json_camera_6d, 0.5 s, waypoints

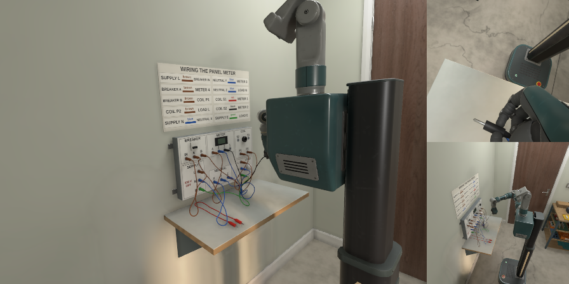R 284 81 1114, -10 71 69, 43 66 -62, 1, tips 18 35 106, 19 56 107, 7 45 63, -10 43 56, -22 42 51. Base. Camera 474, -6 -99 -15
{"arm": {"position": [0.284, 0.081, 1.114], "rotation": [0.896, -0.242, 0.374, 0.434, 0.657, -0.616], "gripper": 0.001, "thumb": [0.018, 0.035, 0.106], "index": [0.019, 0.056, 0.107], "middle": [0.007, 0.045, 0.063], "ring": [-0.010, 0.043, 0.056], "little": [-0.022, 0.042, 0.051]}, "base": [0.000, 0.000, 0.000]}

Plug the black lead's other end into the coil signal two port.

{"arm": {"position": [0.236, 0.028, 1.138], "rotation": [0.511, -0.327, 0.795, 0.724, 0.662, -0.193], "gripper": 0.000, "thumb": [0.020, 0.045, 0.101], "index": [0.021, 0.047, 0.102], "middle": [0.007, 0.045, 0.063], "ring": [-0.010, 0.043, 0.056], "little": [-0.021, 0.041, 0.051]}, "base": [0.000, 0.000, 0.000]}
